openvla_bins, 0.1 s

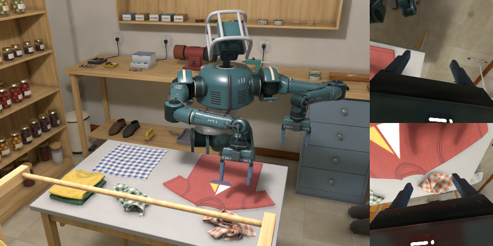R 193 221 1342, -11 99 0, 95 10 -30, 94. L 504 90 1597, 3 91 41, 94 11 -31, 95. Base. Camera 1661, -2 -91 -41

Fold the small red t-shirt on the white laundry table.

128 131 128 128 128 128 136 114 131 129 128 128 128 138 128 128 128
